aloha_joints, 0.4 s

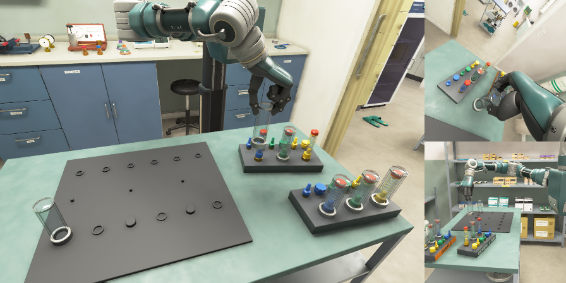R joints 103 56 -96 82 126 -73 -55, 570 -212 260, 1 0 -100, 21 98 0, 28, tips 15 25 124, 24 68 126, 6 67 125, -10 42 56, -22 42 51. Torso joints 732. Base. Camera 952 -562 501, -72 39 -57, 45 89 4
[1.804, 0.969, -1.671, 1.424, 2.196, -1.280, -0.951, 0.29, 0.015, 0.025, 0.124, 0.024, 0.068, 0.126, 0.006, 0.067, 0.125, -0.010, 0.042, 0.056, -0.022, 0.042, 0.051, 0.732, 0.000, 0.000, 0.000]

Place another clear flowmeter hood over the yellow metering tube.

[1.800, 0.722, -1.635, 1.330, 2.280, -1.373, -1.078, 0.14, 0.017, 0.047, 0.118, 0.022, 0.056, 0.122, 0.006, 0.058, 0.121, -0.011, 0.043, 0.056, -0.022, 0.042, 0.051, 0.733, 0.000, 0.000, 0.000]
